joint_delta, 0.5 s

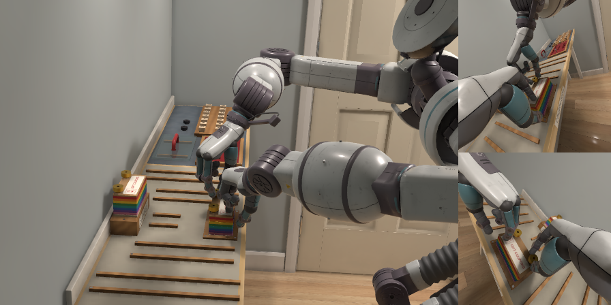R joints 126 26 -89 112 61 -67 57, 694 140 81, -1 4 -100, 82 57 1, 6, tips 13 39 153, 31 75 155, 9 55 87. L joints -25 102 52 122 115 -28 -28, 641 251 68, 13 -26 -96, -56 78 -29, 17, tips 22 -32 153, 23 -84 155, 9 -54 93. Torso joints 283. Base. Camera 617 1489 681, 3 -94 -35, -100 -5 4

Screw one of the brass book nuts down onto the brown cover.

R500500500499500500500504t511495500i491505500m500500500 L500502498499496499504500t500500500i499501500m499500499 B500500500
